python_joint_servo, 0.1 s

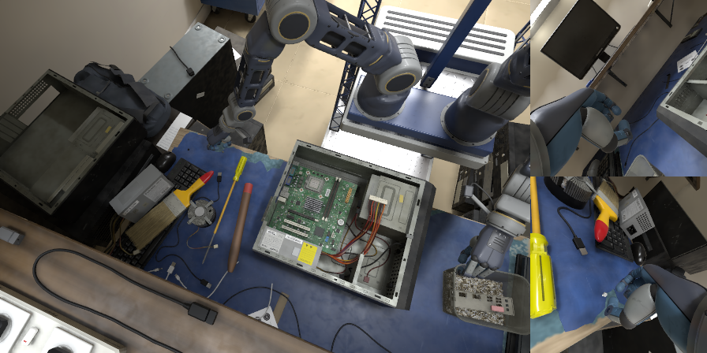R joints 64 47 4 112 -10 -17 1, 487 -593 21, 1 0 -100, 60 -80 0, 6, tips 14 26 90, 15 53 92, 5 37 62, -9 34 56. L joints -9 13 -18 140 -30 -41 19, 668 122 239, 46 -9 -88, -87 18 -47, 6, tips 15 -26 90, 15 -53 91, 5 -37 62, -8 -34 55. Torso joints 499. Camera 854 -217 959, -31 -19 -93, -36 93 -7
right.servo_j([1.117, 0.826, 0.068, 1.962, -0.168, -0.291, 0.024])
right.gripper.move(0.006)
right.move_thumb(0.014, 0.026, 0.090)
right.move_index(0.015, 0.053, 0.092)
right.move_middle(0.005, 0.037, 0.062)
right.move_ring(-0.009, 0.034, 0.056)
left.servo_j([-0.163, 0.226, -0.313, 2.447, -0.531, -0.722, 0.327])
left.gripper.move(0.006)
left.move_thumb(0.015, -0.026, 0.090)
left.move_index(0.015, -0.053, 0.091)
left.move_middle(0.005, -0.037, 0.062)
left.move_ring(-0.008, -0.034, 0.055)
torso.move(0.499)

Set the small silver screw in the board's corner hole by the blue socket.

right.servo_j([1.108, 0.836, 0.063, 1.959, -0.161, -0.297, 0.025])
right.move_index(0.014, 0.052, 0.092)
right.move_ring(-0.009, 0.033, 0.055)
left.move_index(0.015, -0.052, 0.091)
